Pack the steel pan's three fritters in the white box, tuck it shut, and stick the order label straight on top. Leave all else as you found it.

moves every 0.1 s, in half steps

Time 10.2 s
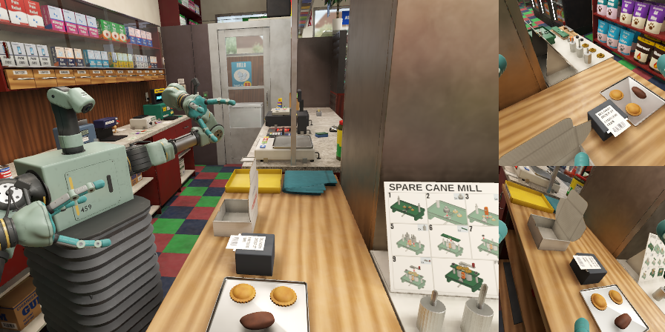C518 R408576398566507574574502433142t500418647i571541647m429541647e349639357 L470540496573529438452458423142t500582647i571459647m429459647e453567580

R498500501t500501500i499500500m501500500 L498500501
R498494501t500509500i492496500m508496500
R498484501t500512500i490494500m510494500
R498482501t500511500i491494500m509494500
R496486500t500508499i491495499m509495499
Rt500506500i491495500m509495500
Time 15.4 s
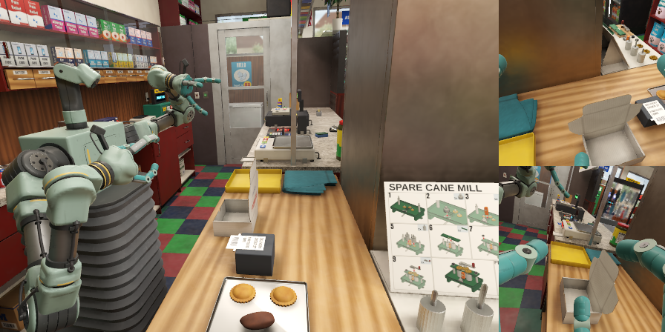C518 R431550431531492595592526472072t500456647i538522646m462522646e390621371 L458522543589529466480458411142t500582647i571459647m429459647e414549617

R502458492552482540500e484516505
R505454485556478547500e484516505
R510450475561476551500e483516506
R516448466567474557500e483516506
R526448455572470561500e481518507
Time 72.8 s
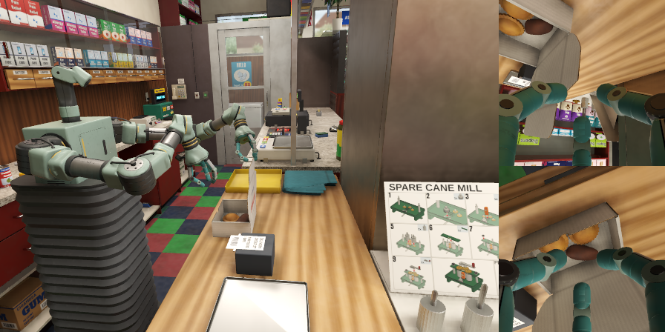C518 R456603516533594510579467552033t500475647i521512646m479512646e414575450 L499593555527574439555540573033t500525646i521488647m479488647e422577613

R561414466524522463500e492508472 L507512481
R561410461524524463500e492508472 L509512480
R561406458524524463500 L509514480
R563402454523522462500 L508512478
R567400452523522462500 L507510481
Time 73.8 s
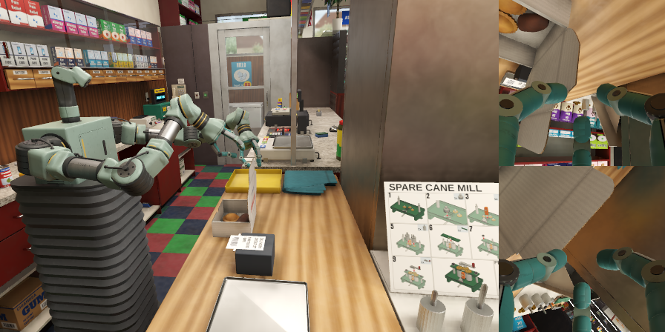C518 R490569502573566519564425516033t500475647i521512646m479512646e413574446 L503598548527574439556540573033t500525646i521488647m479488647e424578606

R609514511 L504508488
R589528512 L504506488
R566532507 L503506491
R540524503
L500500496
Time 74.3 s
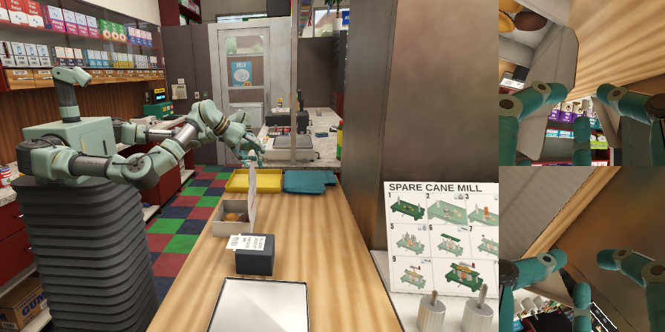C518 R506574504574565518563424515033t500475647i521512646m479512646e415573456 L504599546527574439556540573033t500525646i521488647m479488647e425579603

hold
R498502501
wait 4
R496498500
hold
hold
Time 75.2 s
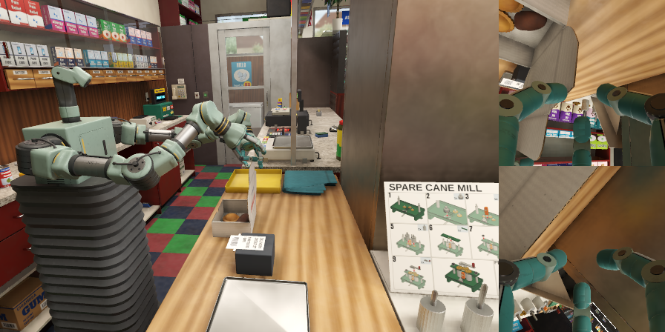C518 R506574504574565518563424515033t500475647i521512646m479512646e415573456 L504599546527574439556540573033t500525646i521488647m479488647e425578603

hold
R486512500
R474524500501500497500
R458532501501502494500
R449528502502500492500
R443524503502500492500
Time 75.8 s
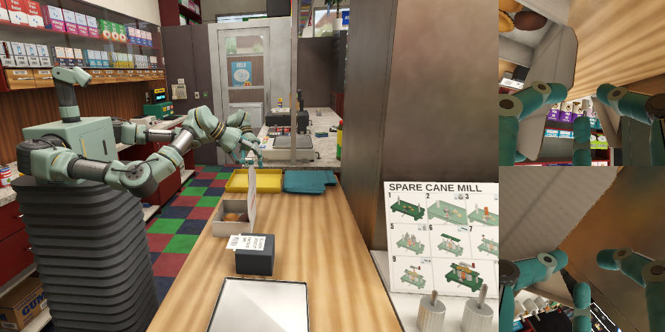C518 R501578504576562519561422515032t500477646i521512646m479512646e414579453 L504599546527574439556540573033t500525646i521488647m479488647e425578603

R441526505502500492500
R444534505502500492500 L497500499
R448542505502500492500t500493503
R456552505499498491500t500490504
R464560504495494492500t500485505
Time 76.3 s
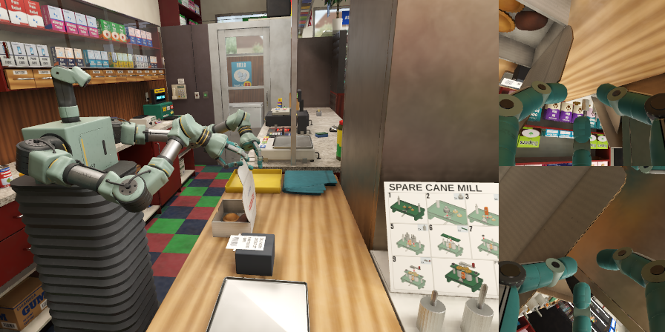C518 R490582505580557519555418514025t500486642i521512646m479512646e410588447 L504599546527574439556540573033t500525646i521488647m479488647e425579603

R476568503486490490500t500482506
R484564501480484487500t500486504
R490558499471480485500t500491503
R497552499468478483500t500495502
R503548498466478484500
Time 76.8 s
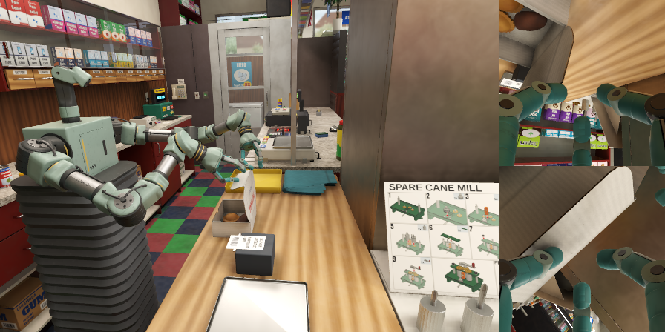C518 R487594506583553520546416531036t500471648i521512646m479512646e406597443 L504599546527574439556540573033t500525646i521488647m479488647e425579603

R505542497467478486500t500498501
R485518488469476492500
R461490480473472498500t500500499
R441466467474468505500t500501499
R436460456475464506500
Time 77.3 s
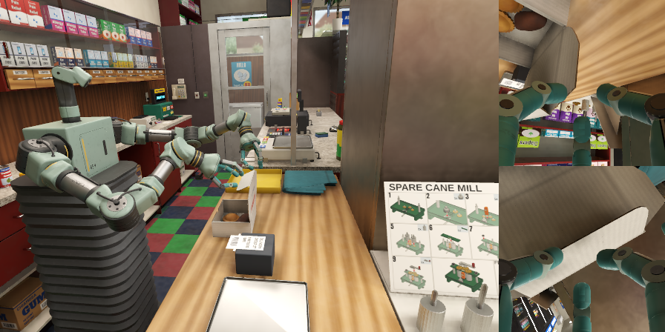C518 R483596504581553524534423554036t500471648i521512646m479512646e403596435 L504599546527574439556540573033t500525646i521488647m479488647e425579603

R445464445475462506500t500503499
R459470436476458503500t500504499
R473478429478458502500
R485484424478456502500
R494488421479456501500
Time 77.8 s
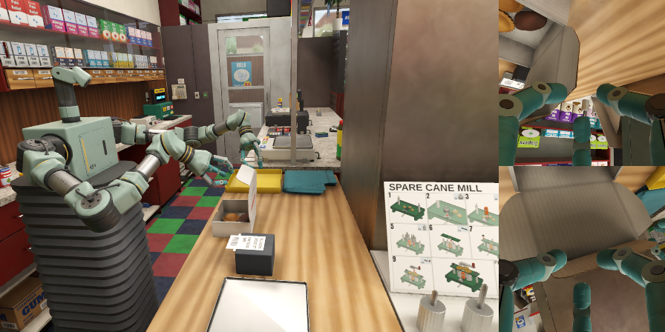C518 R475591491572560536518435574033t500475647i521512646m479512646e397587419 L504599546527574439556540573033t500525646i521488647m479488647e425579603

R501490421479456501500
R510494422479456501500
R517496427478456500500
R527500431480456499500
R537504436480456499500
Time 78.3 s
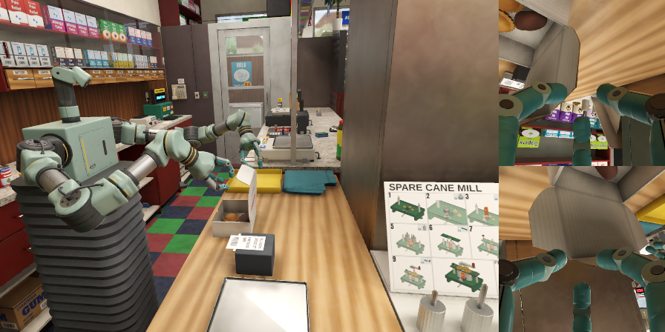C518 R477590476558567546494446584033t500475647i521512646m479512646e392582411 L504599546527574439556540573033t500525646i521488647m479488647e425579603

R549510440480456499500
R562514448482456497500
R568522458482458497500
R572530471483460499500
R559536493487472499500
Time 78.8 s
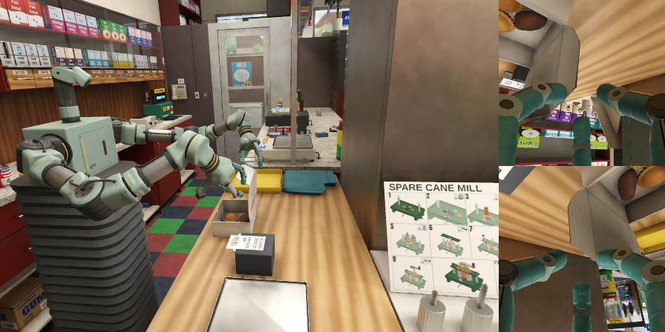C518 R489594466544572553468457585033t500475647i521512646m479512646e400577419 L504599545527574439556540573033t500525646i521488647m479488647e425579603

R542538513
R521528518496494498500
R509516511
hold
R498502501
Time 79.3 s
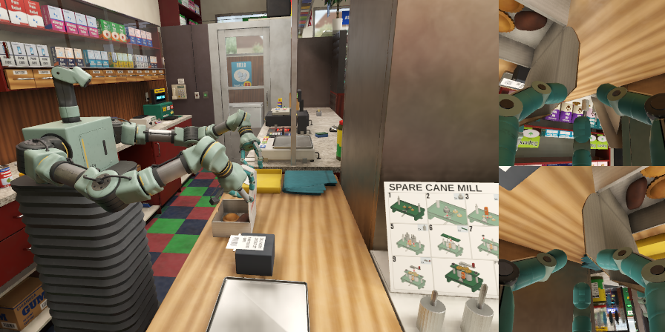C518 R495599468540574554462460583033t500475647i521512646m479512646e405577427 L504599546527574439556540573033t500525646i521488647m479488647e425579603

hold
hold
R498510508 L495510492
R497520518 L491522482
R498532527 L488532474
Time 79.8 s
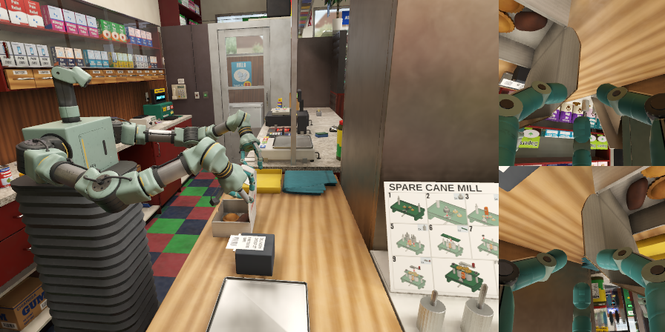C518 R495600469540574554462460583033t500475647i521512646m479512646e405578427 L504600545527574439556540573033t500525646i521488647m479488647e425580603

R498534530 L486534471499498498500
R498532527 L488532474
R496526524 L488528477
R496518517
L495508492
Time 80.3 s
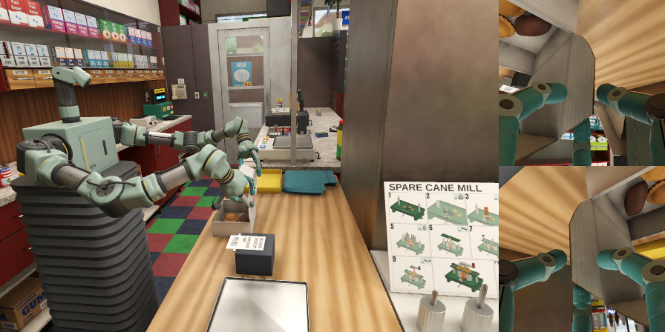C518 R495607474540574554462460583033t500475647i521512646m479512646e405582429 L502607540528574439555540573033t500525646i521488647m479488647e424585603

hold
R497500499t500504500i497498500m503498500 Lt500496500i496502500m503502500
Rt500505500i496498500m504498500 Lm504502500
Rt500505500i496498500m504498500 Lt500496500i495503500m504502500
Rt500505500i496498500m504498500 Lt500496500i495503500m504502500
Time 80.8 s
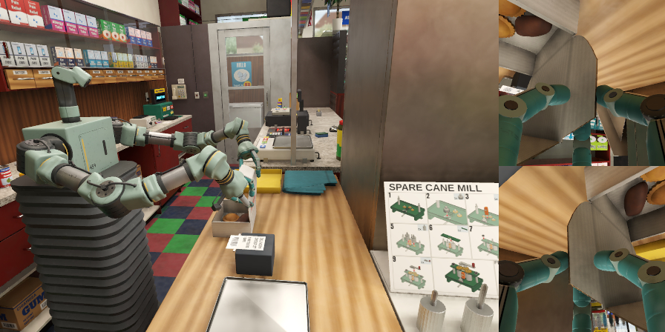C518 R495607475540574554462460583025t500480647i518511647m482511646e405582429 L502607539528574439555540573026t500521646i518490647m482490647e424585602

Rt500505500i496498500m504498500 Lt500496500i495503500m504502500
Rt500505500i496498500m504498500 Lt500496500i495503500m504503500
Rt500505500i496497500m504497500 Lt500496500i495503500m504503500
Rt500505500i496497500m504497500 Lt500496500i495503500m504503500
Rt500505500i496497500m504497500 Lt500495500i495503500m505502500
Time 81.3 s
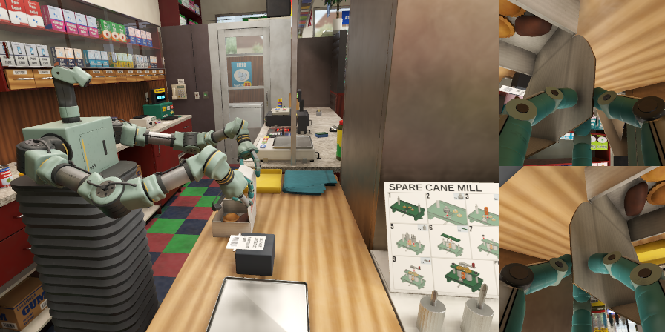C518 R495607474541574554462460583012t500487647i513507647m487507647e405582429 L502607539528574439555540573012t500515646i511494647m487493647e424585602

Rt500505500i495498500m504498500 Lt500495500i495503500m505502500
Rt500505500i495498500m505498500 Lt500495500i499501499m505502500
Rt500506500i499500500m505498500 Lt500495500m505503500
Rm505497499 Lt500494499m506503499
Rt500502499i497498499 Lt500494499
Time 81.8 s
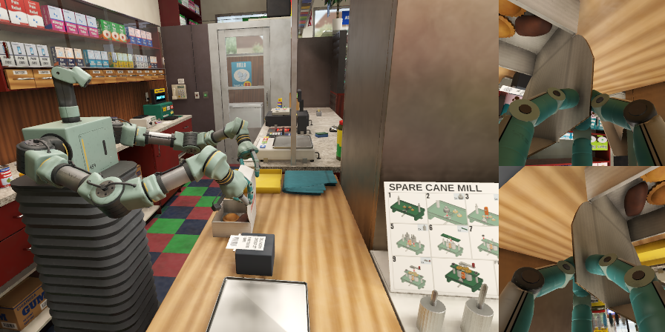C518 R495607474540574554462460583003t500493648i511507648m492505647e405582429 L502607539528574439555540573004t500509647i511494647m492496648e424585602

Rt500506496i490494495m507496496 Lt500497498i494503497m505503497
Rt500511493i485491491m512493491 Lt500493495i487507493m511506492
Rt500514492i481489488m516491489 Lt500488492i482510489m517510488
Rm516491489 Li482510489
R497498499500502500500 L496498500501498502500
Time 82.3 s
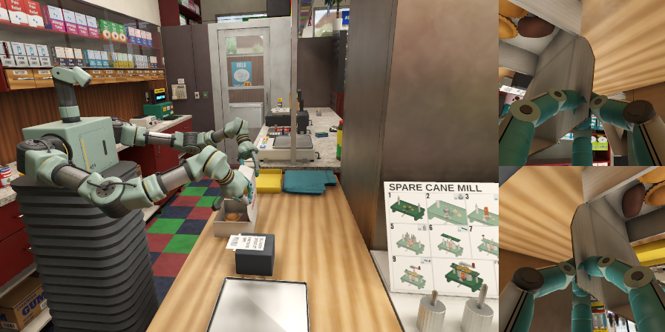C518 R495607475540574554462460583000t500494646i509505647m494504646e405582429 L502607539528574439555540573000t500507646i509495646m494497646e424585602

R492498503500512504500 L491498501500486504500
R486498504502526506500 L486498500500474507500
R481498507502538511500 L482498497499462510500
R479498509502544511500 L478498495499456510500
R479498509503548512500 L478498495498452511500
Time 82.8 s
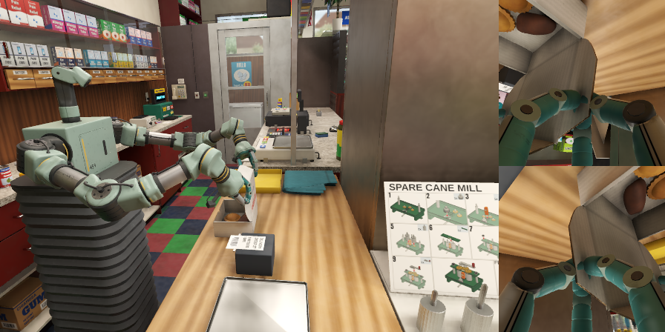C518 R493607475545576547478458588000t500494646i509505647m494504646e403583426 L500607539534575444540542582000t500507646i509495646m495497646e423586606

R480498510505548511500 L477500494499452513500
R481498512505548511500 L478498492496452512500
R483498514506548510500 L479498490496452512500
R482498516506548510500 L481498489496452512500
R482498516506548510500 L480498487496452512500
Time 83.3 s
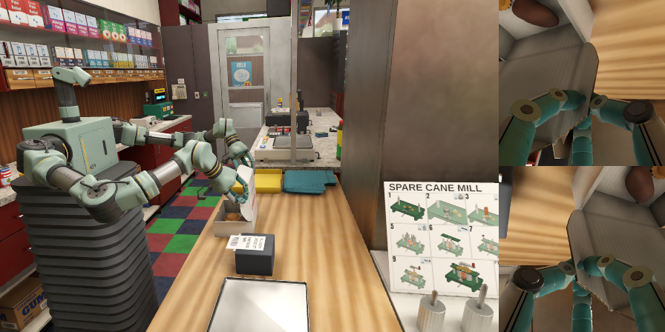C518 R490607477553578533512455588000t500494646i509505647m494503646e401582423 L497607538545578456507546589000t500507646i508496646m495498646e422586609

R485498517508548509500 L481498486495452510500
R485498517508548509500 L481498486494452509500
R486498519509548506500 L483500485492452510500
R487498520510548505500 L482500483491452508500e508498476
R487500520511548502500 L482500483490452506500e507502474
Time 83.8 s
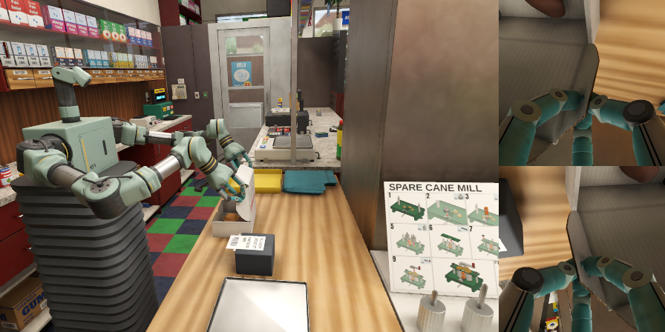C518 R488607479557580519542452577000t500494646i508505647m494503646e403580425 L494607536552580469475549584000t500507646i508496646m494498646e423585606

R487500520511548502500 L482500483489452505500
R485502521512548500500e513504525 L482502483488452503500
R484502522512548497500e511510524 L481504481487452499500
R481506522513546491500 L476506482487454494500
R475510521514544484500 L470510483485456488500
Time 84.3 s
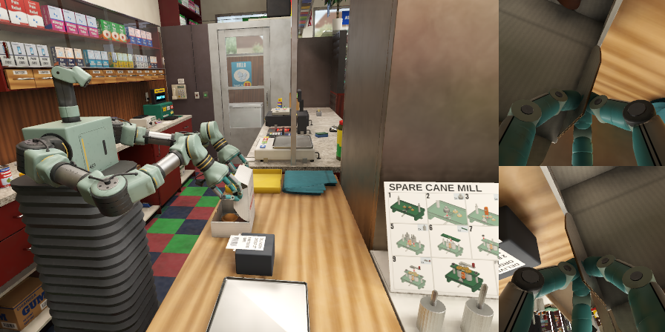C518 R486608483562578506564446555000t500494646i508505647m494503646e405581429 L491607533560578481449555567000t500507646i508496646m494498646e424586602

R469516518513538475500 L465516487484462479500
R461522518512530466500 L459522491483470470500
R458530515507522460500 L456530495482478461500
R455536512504514455500 L454536499485486458500
R454542510500506452500 L453544501489494453500
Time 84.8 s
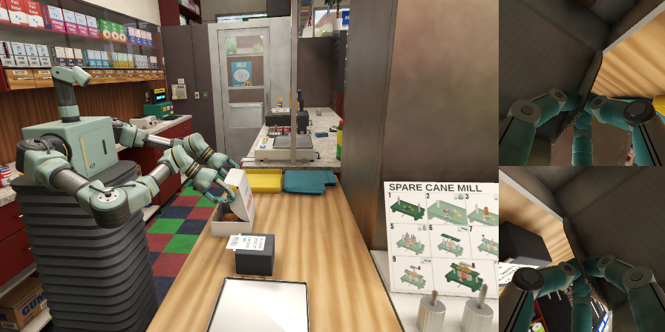C518 R479611486578562496559428538000t500494646i508506647m494503646e401591428 L484611531577562487450572549000t500507645i508495646m494498646e420596603

R456546505499502451500 L454548503493498452500
R459550503497498452500 L458552505495502451500
R462552503495496451500e447570480 L463554505497504452500
R468552502491494453500e450560482 L468554506499506453500
R471548502492494458500t500510495i487492492m511493493 L472550504501506457500
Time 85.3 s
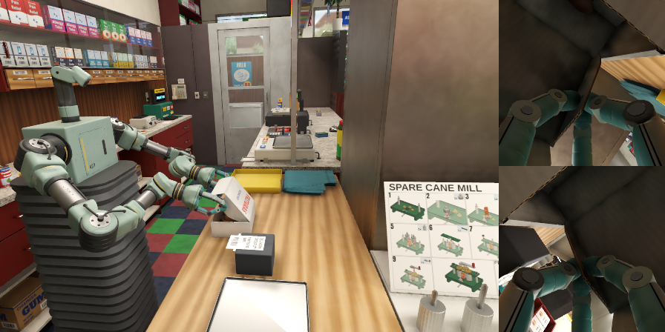C518 R472620487594533495532414539000t500494646i508505647m494503646e391606424 L477619532593533485477586545000t500507645i508495646m495498646e410611609

R479534501493494471500t500503499i495497498m504498498 L481536503499506469500
R487520501t500499500i501500500m499500500 L489522502501504483500
Rt500498500i502501500m498501500 L496508500
Rt500497499i503502499m497502499
Rt500496499i503502499m497503499
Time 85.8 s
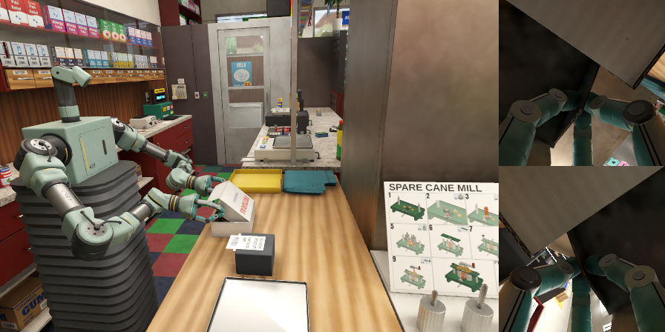C518 R469624487598521497520412542004t500491647i510507647m492504646e387611423 L474623533596520482490589545000t500507645i508495646m494498646e406615612

Rt500488499i508504499m491506500
Rt500488500i505502500m490507501
Rt500489500m491506501
Rt500493500m497502501
Rm501499500
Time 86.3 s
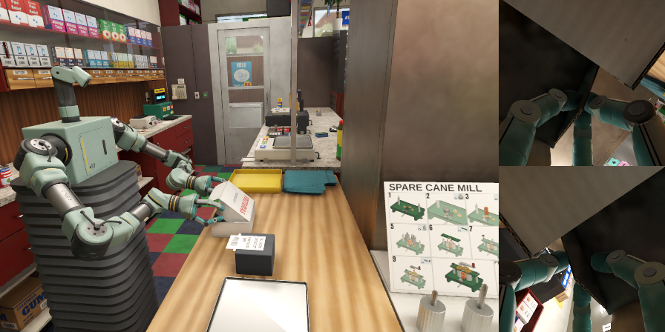C518 R469624487598521497520412543026t500477646i516509647m481511646e387611423 L474623533596520482490588546000t500507645i508495646m494498646e406616612

Rt500499500
Rt500501500m502499500
Rt500503501
Rt500503501
Rt500502499i496497498m505497498
Rt500507497i491495496m509495496
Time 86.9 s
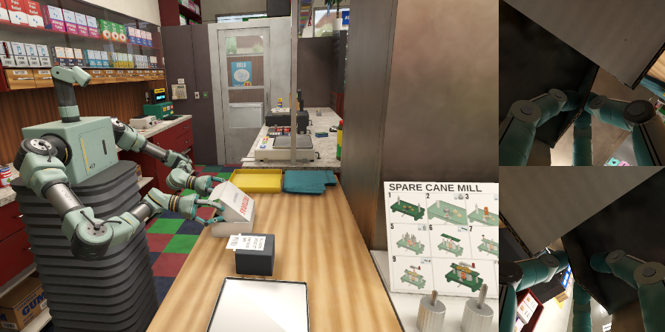C518 R469624487598521497520412543021t500478646i515508646m485508646e387611423 L474623533596520482490588546000t500507645i508495646m494498646e406616612

R491498501t500509496i488493494m512493494
R465492501t500504499i494497498m506497498
R440488491502498503500m502499500
R426486455504494514500t500498501i500501501e457482437
R431482423507492526500i500501501m500501501e451448405
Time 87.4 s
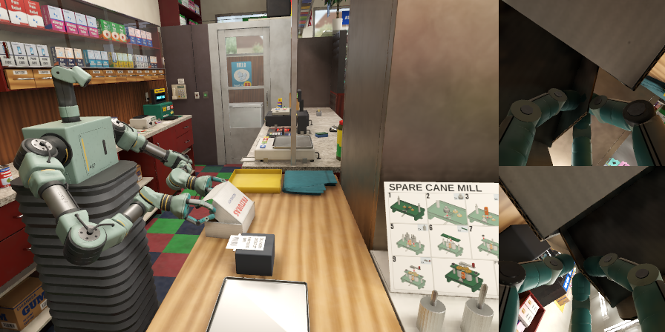C518 R461623484597525499523412542012t500483645i513506646m491504644e383612420 L474624532596520482490588545000t500507645i509495647m495497646e406615612

R448470412511494536500t500492501i506504501m492505502e460420400
R465456420513496542500t500483502i510507499m481511503e476408418
R480442444512500545500t500480502i507506496m477514502e501402442
R491432463511502547500t500485501i498502495m482511501
R500424481511504547500i487496495
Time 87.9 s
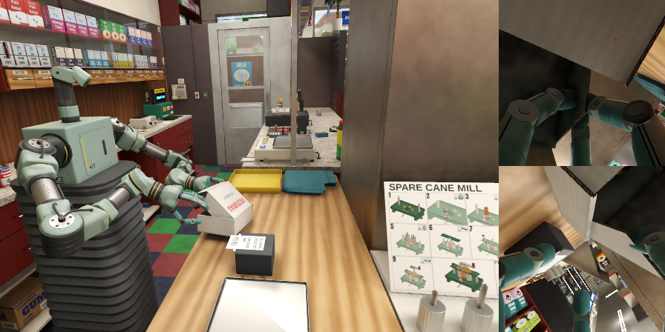C518 R456615473586551505547419535072t500462647i552527648m469518647e381596406 L473624531596521481490589545000t500506645i510493647m496496646e406616611

R506420494511504547500i479492495
R511420510511506547500i474490495
R516424525511506547500i470489495m499501500
R519434538511506543500i468488494 Li481516487
R513452532508504531500i467488493 L506504517t500491495
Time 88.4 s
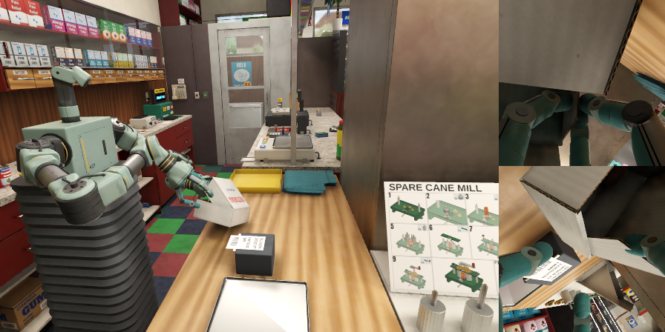C518 R458603478565575505571436529069t500461647i544523646m466520647e393576411 L474623531596520481490589545002t500505645i510488648m496495646e406616611

Ri469489493
R500484500i471490492
Ri472491492 Lt500493496i485516490m511509491
Lt500500499i493511495m503504497
R499490491503502498500i473491491 Lt500501500i495510496m501502498
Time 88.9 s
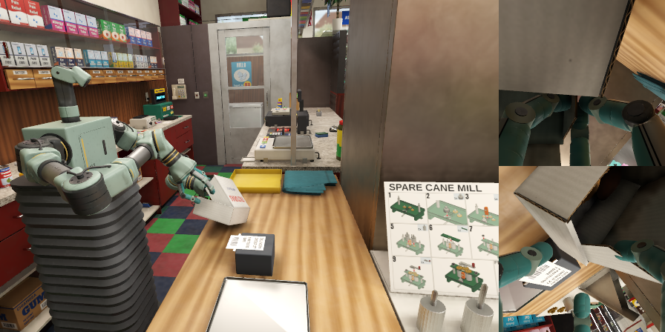C518 R459602480561579506575440528064t500461647i536520646m466520647e397572414 L474623531596520481490589545004t500507645i511486649m496495646e406616611

Ri473491491 Lt500501500m501502499
Li491512495
hold
R497500499500500500500 L497498499500500500500
Ri478492492
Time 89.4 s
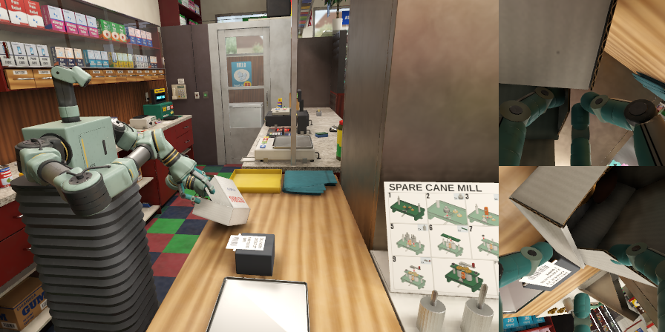C518 R459602481561579507575440528060t500461647i530519646m466520647e396572414 L474623531596520480490589545009t500508645i516484650m495495646e406616612

Ri479493492 L498500501
Ri482493493
Ri484493493
Rt500501500i483492493m501499500 Lm503503498
R502500492501502497500i484492493
R502506489504500495500i485492494
R505514485508498495500i486492494
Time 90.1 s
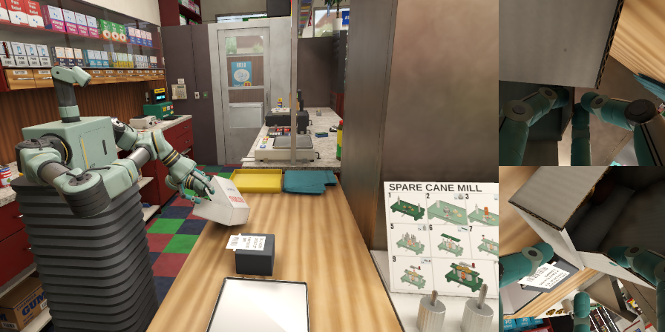C518 R459602481562578508574439528058t500461647i529519646m467519647e396574414 L473623530596520480491589545007t500508645i515487650m495496646e406616611

R505522482512496492500
R508528478515494490500i487493495
R511536476517492489500i487494495 L503504508
R513542475520490487500i488495496
R515544476522488486500i488495496
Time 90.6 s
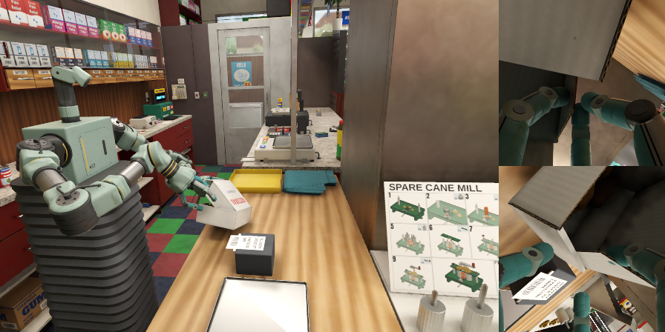C518 R460608478565573520569432525058t500461647i530517646m467519647e388584408 L473623530596520480491589545007t500508645i515488650m495496646e406616611

R517548475522488483500i489496496 L500504507
R518548476522488483500i490496497 Lt500498499
R519548478522488483500
R520546480522488483500i491497497 L501502509
R520544483522488486500i492497497
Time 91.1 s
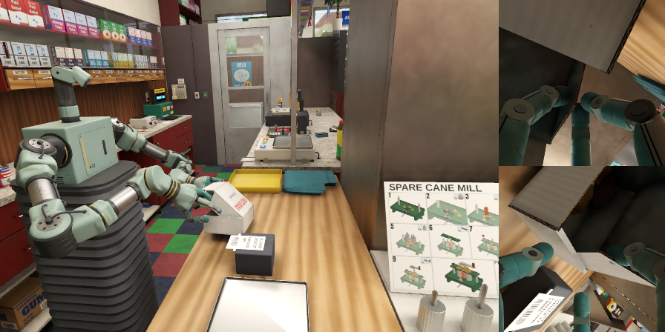C518 R464618476570562537559422520058t500461647i530517646m467519647e377596403 L473624530596520480490589545006t500508645i515490649m495496646e406616611

R519538485520490487500
R517534486519492488500i493498498
R515528490514494489500i493499498 L501502509
R511520495511496491500
R508514502i494499499
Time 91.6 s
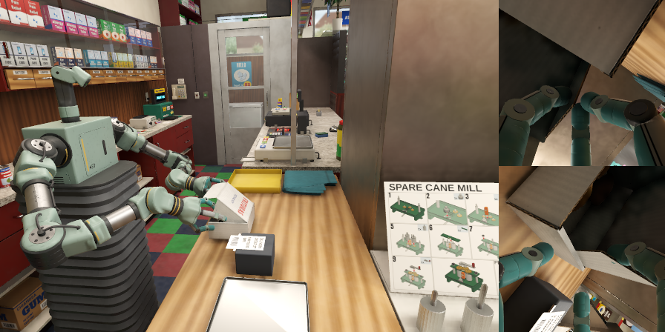C518 R467624475571552548552416514058t500461647i531518646m467519647e372602402 L473624530596520480490589545006t500508645i515489649m495496646e406616611

R505506508
R502504511502500499500i495499499
R500500512
R500500512i496500499 Lt500498500
Ri497500499 Lm503503498
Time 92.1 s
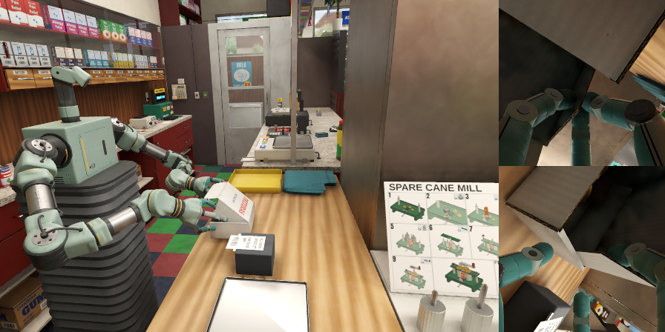C518 R468625477572550549551415513058t500461647i530518646m467519647e372603403 L473624531596520480490589545002t500508645i510492648m495496646e405616611

hold
Ri498499499 Lt500494497i489508494m508506495
Ri499499500 Lt500489494i484512489m514509491
Lt500488493i482513488m515510489
Rt500498500i502501500m498502500 Lt500489494
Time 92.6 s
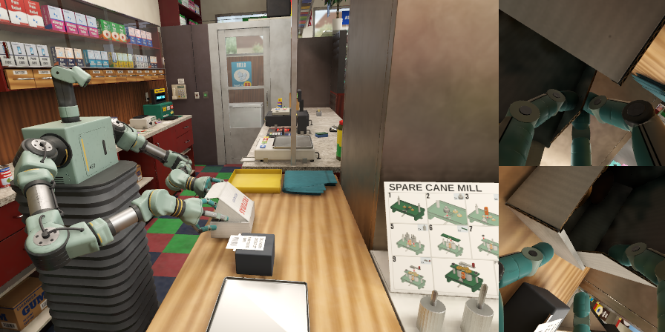C518 R468625477572550549551415513059t500461647i531519646m467519647e373604404 L474624531596520481490589545000t500506645i508493647m495496646e405616611

R498502501501500497500i502502500 Li483512489
R499506503502500496500t500498500i503502500
R498512504503502493500
R499514506503502493500i502501500m499500500 Lm515509490
R497514507502504492500i502500500
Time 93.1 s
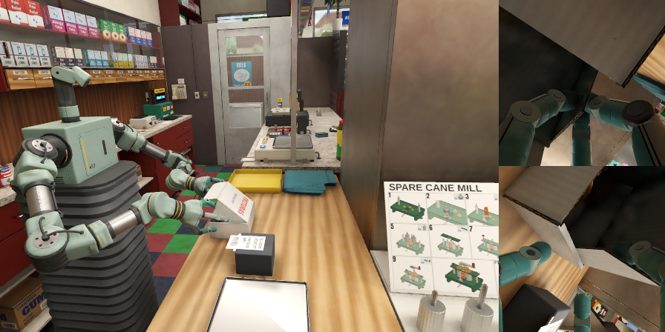C518 R468627478573548549548413512064t500459647i534521646m465521647e371606404 L474624531596520481490589545000t500507645i508494647m495497646e405616612

R498512508501504487500
R495510510499506487500
R490506511496508483500
R482502509495510482500
R472500508491512479500
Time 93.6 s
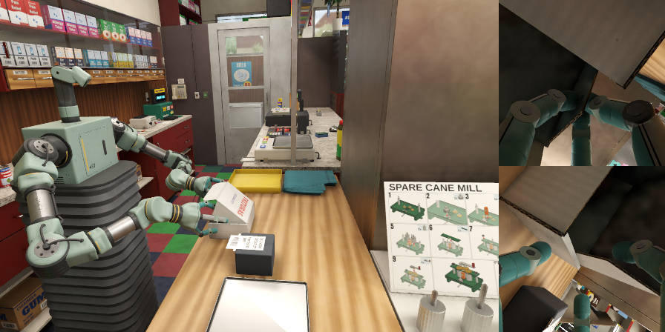C518 R468628479579541545541409511065t500459647i535520646m465520647e368613407 L474624531596520481490589545000t500507646i508494647m496497646e405616612

R462498508487512480500
R457494506484514482500
R453492501483516485500
R451490498481516489500
R450490492480516491500
